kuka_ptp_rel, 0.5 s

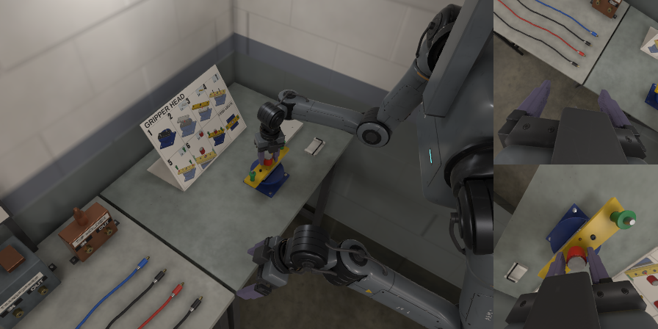R joints 11 2 15 79 -70 -91 -66, 450 -281 120, 0 0 -100, 86 51 0, 44. L joints -22 7 -7 136 9 -79 0, 399 237 305, 57 0 -82, 0 -100 0, 94. Torso joints 692. Base. Camera 321 598 1116, 15 -64 -76, -97 -23 0

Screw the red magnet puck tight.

R: PTP_REL {A1 0.33, A2 0.30, A3 -0.14, A4 -0.55, A5 -1.16, A6 0.23, A7 -45.67}
L: PTP_REL {A1 -0.03, A2 -0.04, A3 0.02, A4 -0.04, A5 -0.01, A6 0.07, A7 -0.03}
